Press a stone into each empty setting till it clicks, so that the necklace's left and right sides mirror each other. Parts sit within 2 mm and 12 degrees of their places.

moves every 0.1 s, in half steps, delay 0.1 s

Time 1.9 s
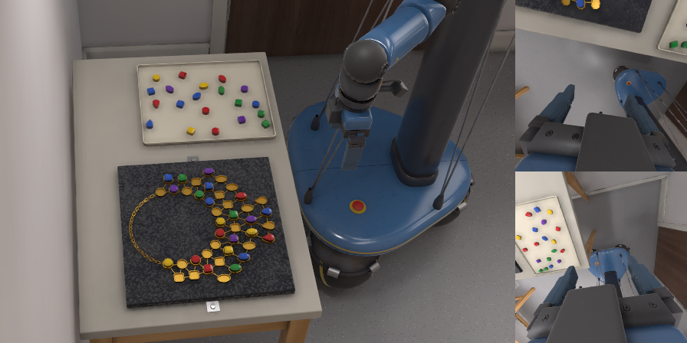C552 R497796624500600500485500599094e559761668 L566819516500600500485500599094e610775581

hold
B499502498
B498507491
B496513482
B494520474
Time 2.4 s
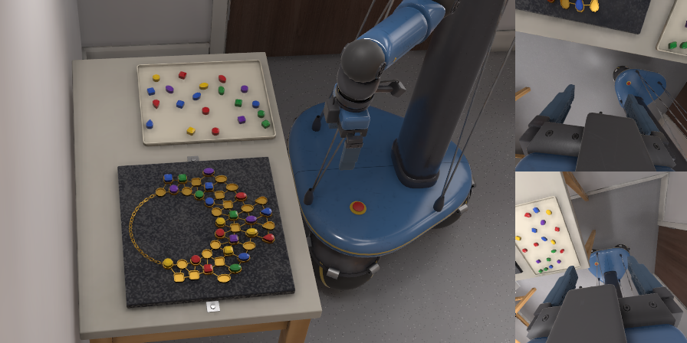C552 R497796626500600500488500599094e561761667 L564819515500600500488500599094e609775579

B492526467
B491532460
B491536453
B490539448
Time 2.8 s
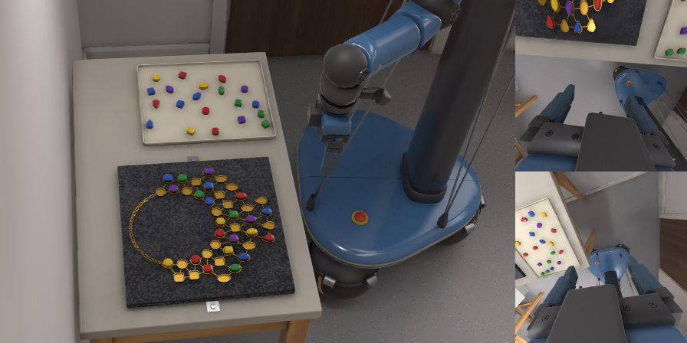C552 R501796628500600500500500600094e569761662 L554819511500600500500500600094e607775569

B489542445
B488544443
B488545441
B489544441
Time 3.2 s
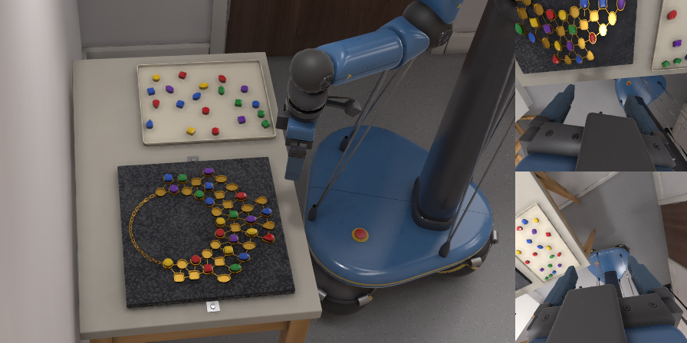C552 R506796631500600500515500599094e577761656 L541819507500600500515500599094e602775559

B489543444
B489541447
B490538450
B491534455
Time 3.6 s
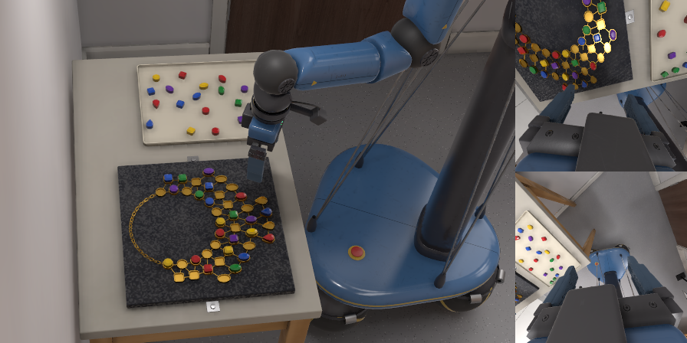C552 R513796634500600500534500594094e589761644 L523819506500600500534500594094e593775543

B492529462
R500500503 B493523469
B495517477
B497511485
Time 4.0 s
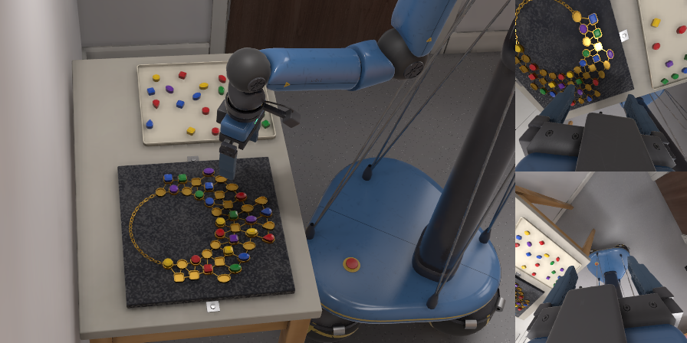C552 R517796635500600500543500590094e593761637 L514820506500600500543500590094e587775537

hold
hold
hold
hold
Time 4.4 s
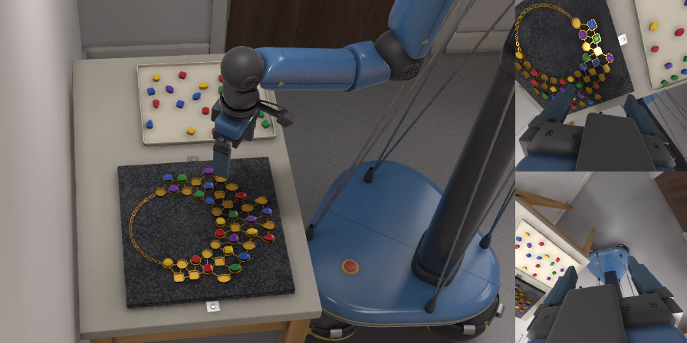C552 R517796636500600500544500590094e594761637 L513819507500600500544500590094e586775536

hold
hold
hold
hold
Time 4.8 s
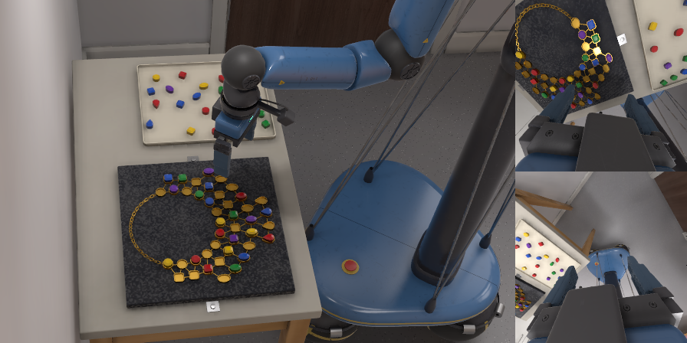C552 R517796636500600500544500590094e594761637 L513819507500600500544500590094e586775536

hold
hold
R501504501 L501502501
R500516500e500516500 L500516500e500516500
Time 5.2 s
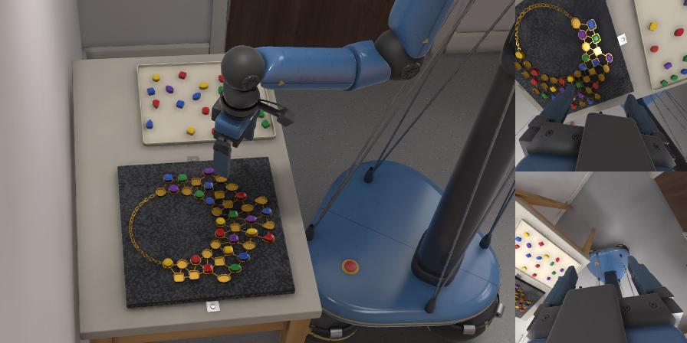C552 R517796636500600500544500590094e594761637 L513819507500600500544500590094e586775536

R501532499e500534500 L500532500e500534500
R500544500e500544500 L499544499e500542500
R499546499e500542500 L499548499e500542500
R500544500e500542500 L500544500e501542501
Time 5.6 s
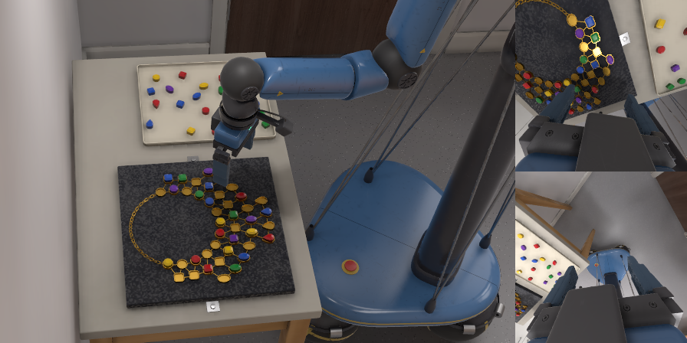C552 R517805636500600500544500590094e594769637 L513829507500600500544500590094e586783536

R501534501e499540499 L501532501e500542500
R501518501e497526500 L501516501e499528499
hold
hold
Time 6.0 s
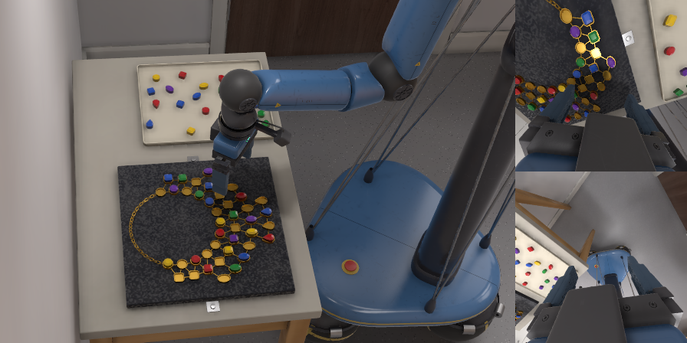C552 R517810636500600500544500590094e594775637 L513833507500600500544500590094e586789536

hold
hold
L500500500
R500506500e500508500 L500498500e499508499
R500516500e500518500 Le496518499
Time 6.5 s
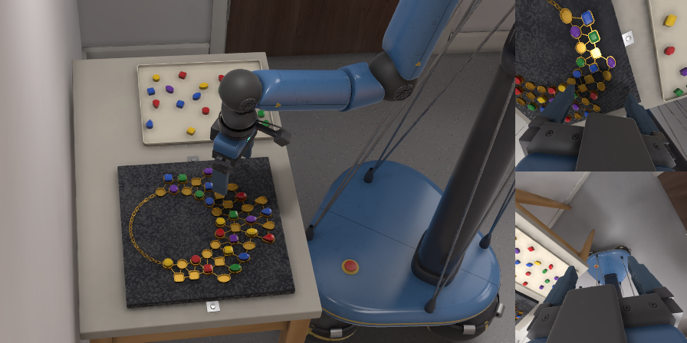C552 R517810636500600500544500590094e594775637 L513833507500600500544500590094e586790536

R500524500e500526500 Le494526497
R500526500e500528500 Le494526497
R500524500e500524500 L500500500e494524497
R500516500e500518500 L501502499e496516499
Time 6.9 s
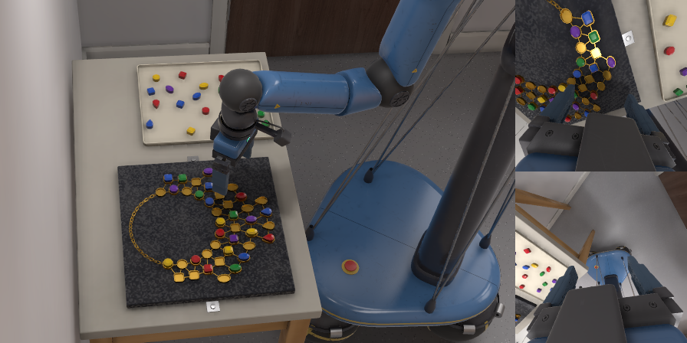C552 R517816636500600500544500590094e594781637 L513833507500600500544500590094e585795536

hold
hold
hold
hold
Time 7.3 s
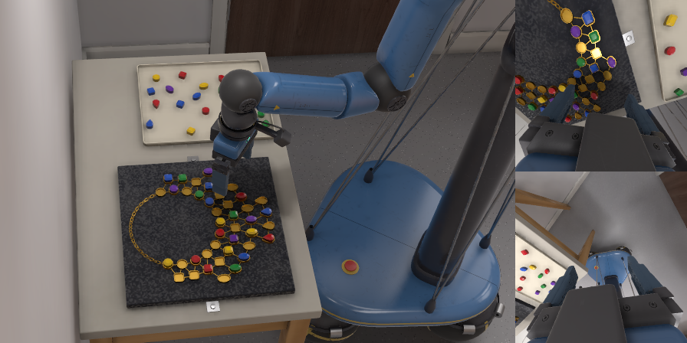C552 R517817636500600500544500590094e593782637 L513833507500600500544500590094e585796536

L501500520500498500460
L502500542500494500460
L504500566500490500460
L505502586500488500460
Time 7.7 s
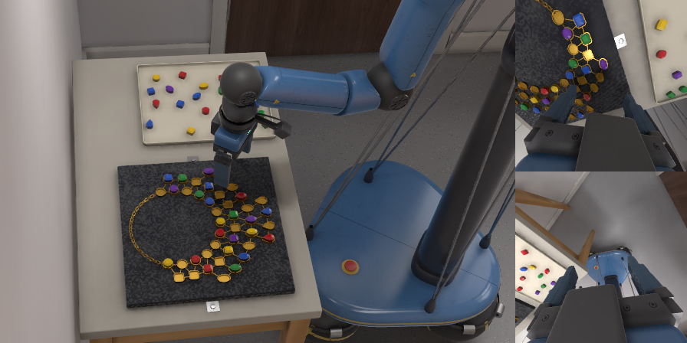C552 R517817636500600500544500590094e594782637 L514834515500600500540500592073e587796538

L505502595500488500460
L505502597500486500462
L505502597501486501500
L504502599503486500500
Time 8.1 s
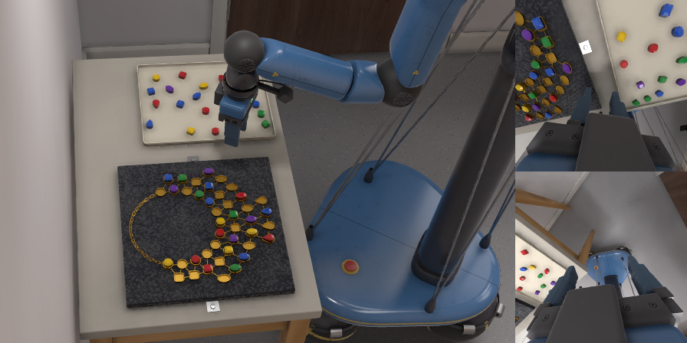C552 R517817636500600500544500590094e594782637 L515834537500600499530501595021e592797540

L504502599503486500500
L504502599500486500500
L505502595500486500500
L504502583503488500500
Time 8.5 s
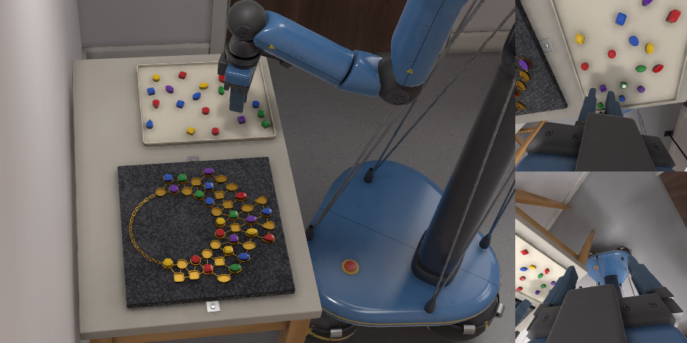C552 R517817636500600500544500590094e593782637 L516835558500600499520501598021e591797542

L502500562503490500500
L500500541
L499502521
L500504506
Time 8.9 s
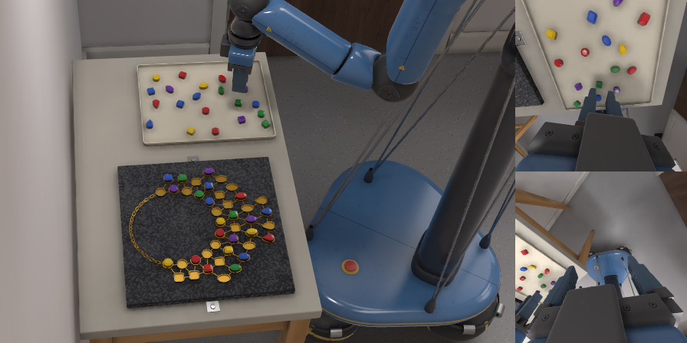C552 R517817636500600500544500590094e594782637 L517835568500600500516500599021e590797543

L500502500500498500500
hold
hold
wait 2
L503512491
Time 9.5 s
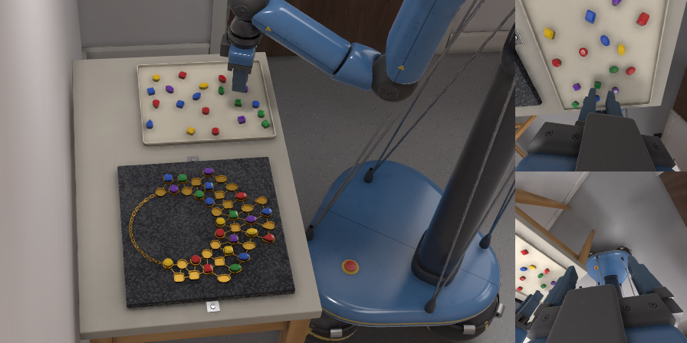C552 R517817636500600500544500590094e594782637 L517835568500600500515500599021e590797543

L501526484
L502534489
L501534496
L500530500
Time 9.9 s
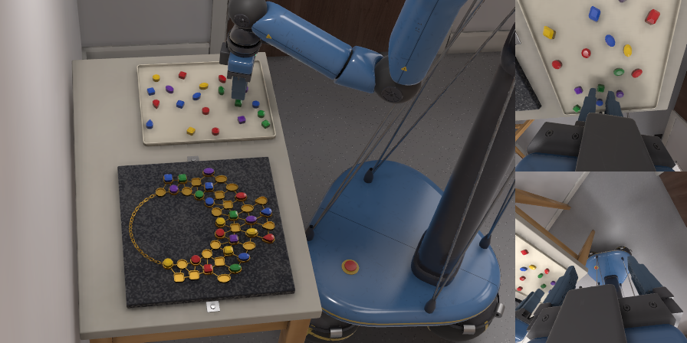C552 R517817636500600500544500590094e594782637 L517841566500600500515500599021e592797542

L500526500
L500518500
L500510500
L500504500
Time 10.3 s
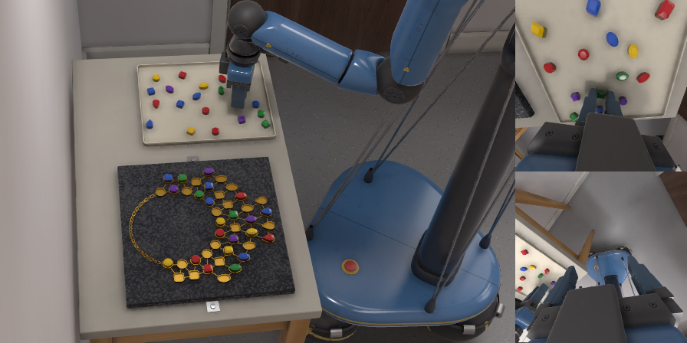C552 R517817636500600500544500590094e594782637 L517846566500600500515500599021e592797542

hold
hold
L501500501500500500480
hold
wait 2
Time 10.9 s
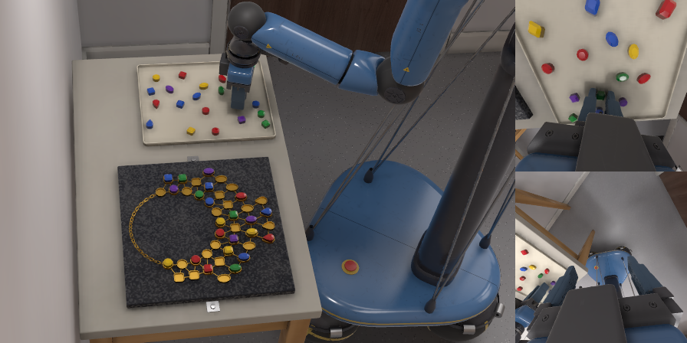C552 R517817636500600500544500590094e594782637 L517847566500600500515500599020e592797542

hold
hold
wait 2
L500486500
L501472496
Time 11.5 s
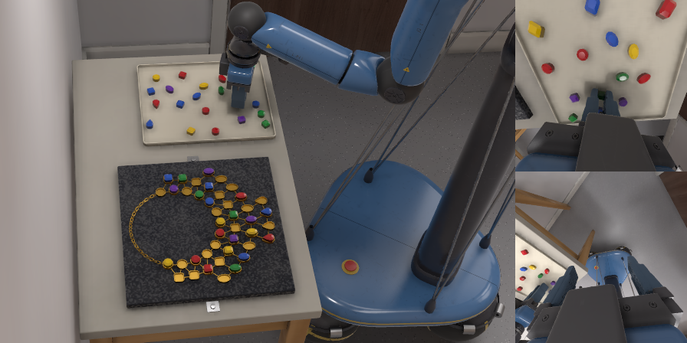C552 R517817636500600500544500590094e594782637 L517846566500600500515500599014e592797542

L499464480500498500500
L500464459500496500500
L500468435500492500500
L500476415500490500500
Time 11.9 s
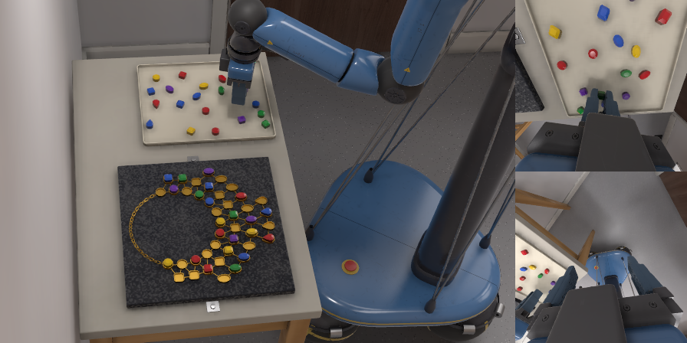C552 R517817636500600500544500590094e594782637 L517839560500600500513500599014e593797541

L501486405500490500500
L499492401500490500500
L501496400499490499500
L501498400497490500500
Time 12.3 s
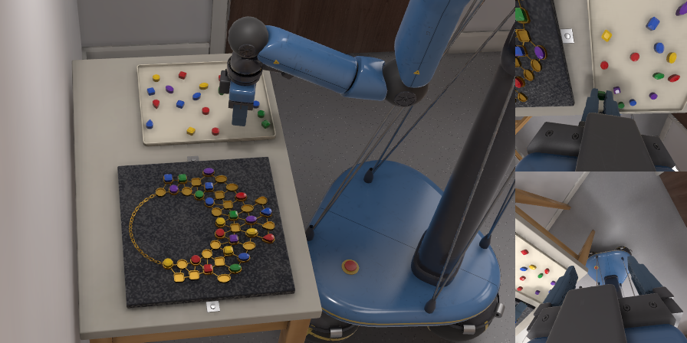C552 R517817636500600500544500590094e594782637 L517836539500600501505499600014e594797540

L499500398497492500500
L499502398497490500500
L499502401499490499500
L498500400500490500500
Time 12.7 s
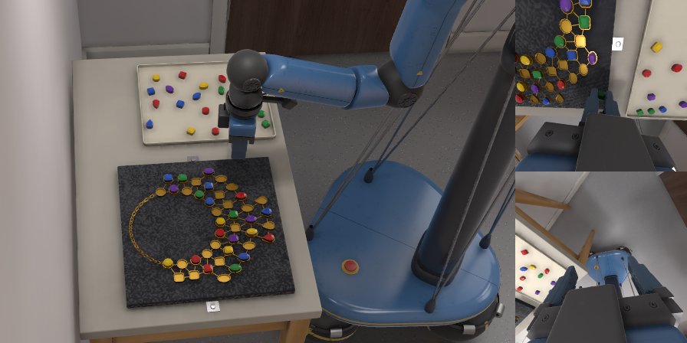C552 R517817636500600500544500590094e594782637 L517836517500600500497500600014e590797538

L499502398499490501500
L499504401497490500500
L499506407499492499500
L498506414499492499500
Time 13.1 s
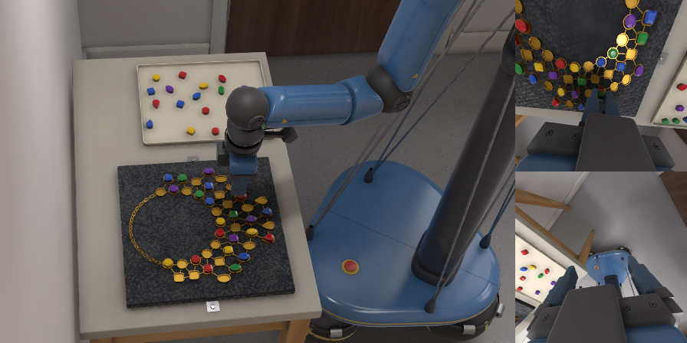C552 R517817636500600500544500590094e594782637 L516837495500600501490499599014e583795532

L498506435499494501500
L500504459499496501500
L501504482
L500504494
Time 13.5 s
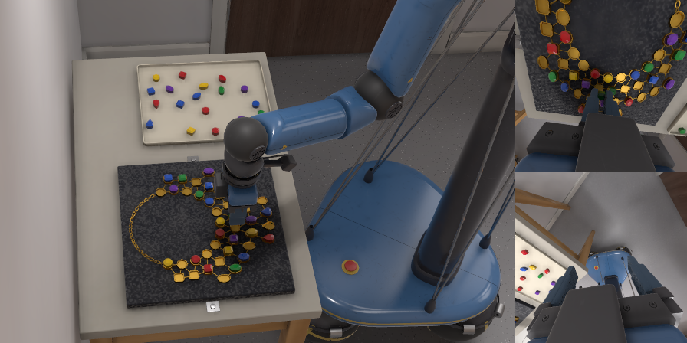C552 R517817636500600500544500590094e594782637 L516838482500600500486500599014e580794528

hold
hold
hold
hold
hold
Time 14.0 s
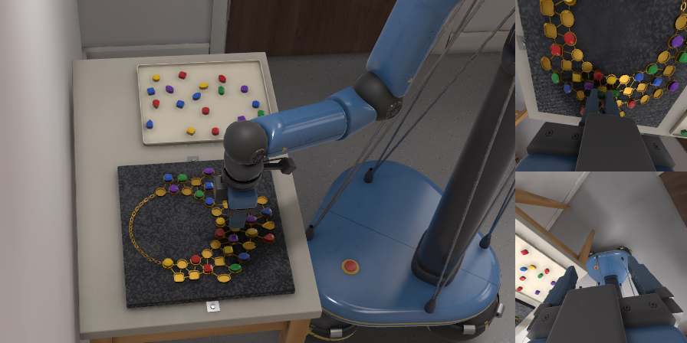C552 R517817636500600500544500590094e594782637 L516838482500600500486500599014e580794528

L500510503
L502520504
L503520503
L500516500
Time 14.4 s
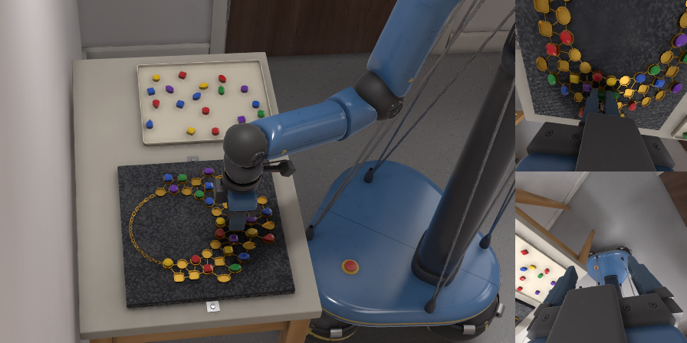C552 R517817636500600500544500590094e594782637 L516842483500600500486500599014e580795529

L500516500
L500516500
L500520500
L500528500
